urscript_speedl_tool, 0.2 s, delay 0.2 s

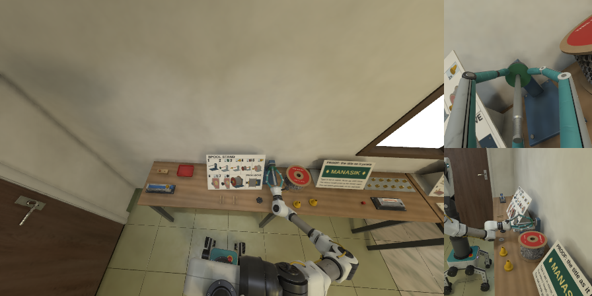R 385 1010 558, 5 0 100, 34 94 -2, 48, tips 0 -29 199, 26 16 199, -27 15 199. Base. Camera 1905, 0 79 61, 100 1 0

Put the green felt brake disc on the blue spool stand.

speedl(in_tool([0.000, 0.000, 0.000, 0.00, 0.00, 0.00]), a=5)
rq_move(207)
set_thumb([0.000, 0.000, 0.000])
set_index([0.000, 0.000, 0.000])
set_middle([0.000, 0.000, 0.000])
set_base([0.000, 0.000, 0.00])
